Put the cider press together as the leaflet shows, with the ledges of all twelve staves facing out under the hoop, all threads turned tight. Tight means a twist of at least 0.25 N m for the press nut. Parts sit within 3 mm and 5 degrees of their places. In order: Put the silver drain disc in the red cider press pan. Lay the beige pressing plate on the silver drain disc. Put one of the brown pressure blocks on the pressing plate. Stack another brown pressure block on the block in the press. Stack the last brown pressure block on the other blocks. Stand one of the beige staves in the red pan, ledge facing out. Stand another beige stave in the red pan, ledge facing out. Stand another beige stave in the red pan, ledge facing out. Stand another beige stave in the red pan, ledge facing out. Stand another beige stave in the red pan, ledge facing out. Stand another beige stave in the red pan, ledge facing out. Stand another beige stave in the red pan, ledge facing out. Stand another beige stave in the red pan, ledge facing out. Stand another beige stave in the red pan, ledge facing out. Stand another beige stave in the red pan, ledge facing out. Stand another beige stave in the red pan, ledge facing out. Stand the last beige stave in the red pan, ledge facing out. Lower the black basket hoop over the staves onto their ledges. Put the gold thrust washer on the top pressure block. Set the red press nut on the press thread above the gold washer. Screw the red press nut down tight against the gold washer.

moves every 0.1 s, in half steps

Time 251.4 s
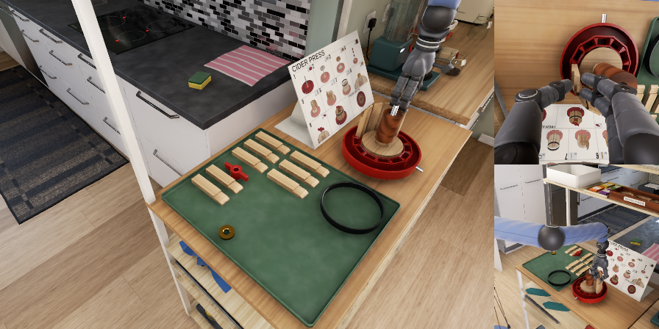C543 R621636465497600497430495429016t500480677i515519678m485518678e702516400

R466412499502456500500t500488500
R446422503502430502500e458458515
R430444500502414502500e441460521
R422462494504408500500e435466522
R416482480504406500500e439478521
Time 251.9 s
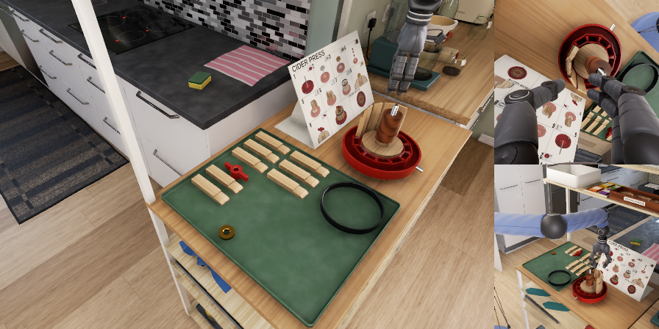C543 R607620466497600497485497401040t500468677i515530678m485531678e692505403

R411498466504406502500e437484520
R407518452502406502500e435492520
R403532444502408502500e429500522
R402542438502412502500e425506522
R404548436502416502500e425508520
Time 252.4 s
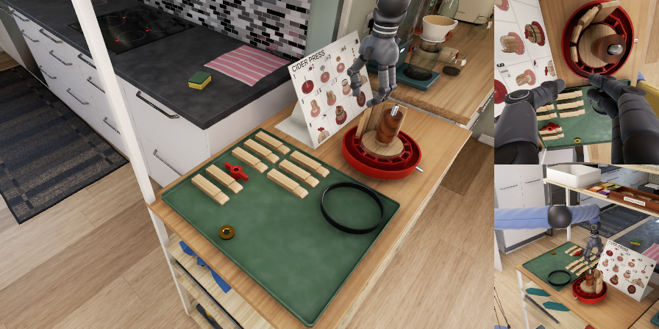C543 R585624456498600498557499418040t500468677i515530678m485531678e675502408

R408550434502416502500
R410550432502418502500
R412554432502420502500
R412552432502420502500e414510512
R412554430502420500500
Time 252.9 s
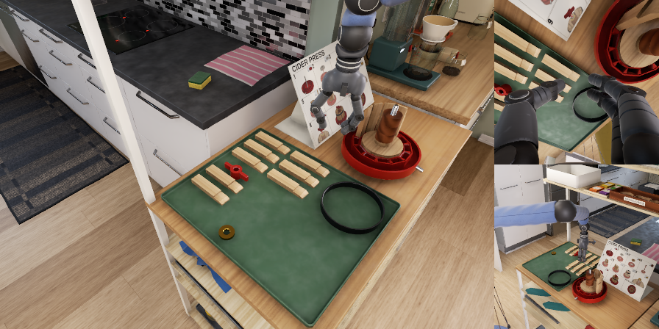C543 R561638439499600499598500479040t500468677i515530678m485531678e653504412

R412552430502422500500
R412554430502422500500
R414554432500422502500
R418556434500424502500e412536500
R425558440500432502500e426556500
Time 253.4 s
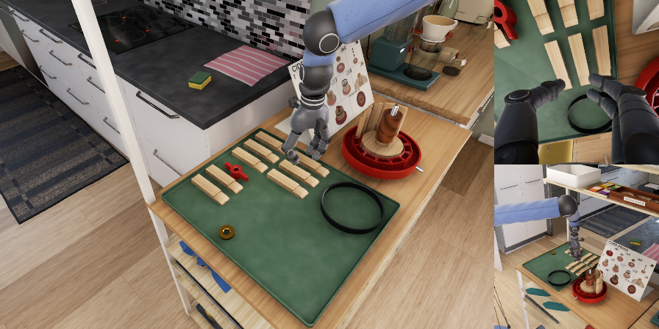C543 R539653421500600499588500548040t500468677i515530678m485531678e628509413

R445558453502450500500
R471554473502472500500
R488536490
R500516496
R502500498500500502500
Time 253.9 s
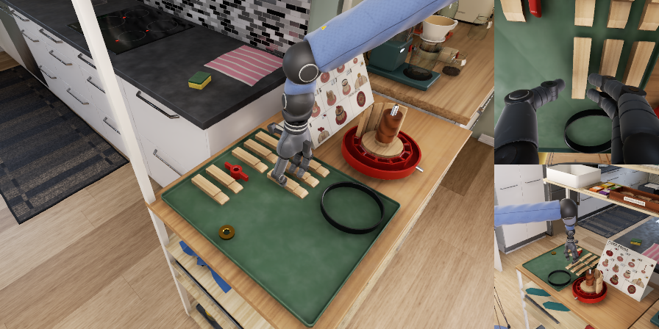C543 R529667414500600500569500573040t500468677i515530678m485531678e618518413

hold
hold
hold
hold
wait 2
R502506494
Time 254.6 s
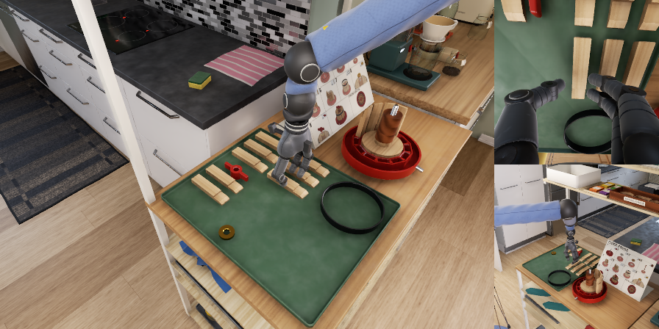C543 R529667414500600500568500573040t500468677i515530678m485531678e618518413

R504516494
R502528494
R500532496
R500528498
R500518498
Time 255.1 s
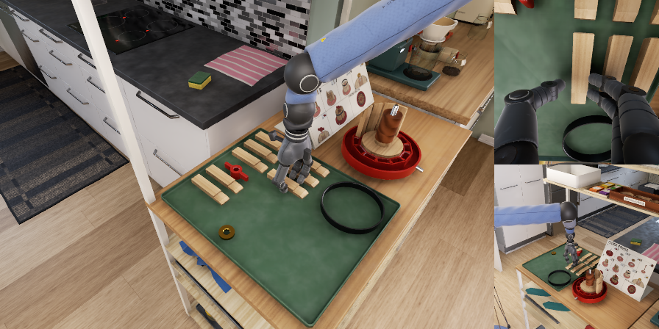C543 R529674413500600500568500573040t500468677i515530678m485531678e617522413

R500510496
hold
R494500494
R492500490
R492500490
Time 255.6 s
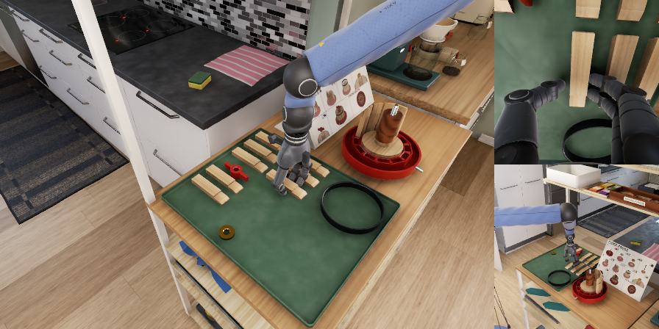C543 R529675413500600500569500573040t500468677i515531678m485531678e616524413

R496500494
hold
Rt500504500i500495500m500496500
Rt500505500i500494500m500495500
Rt500505500
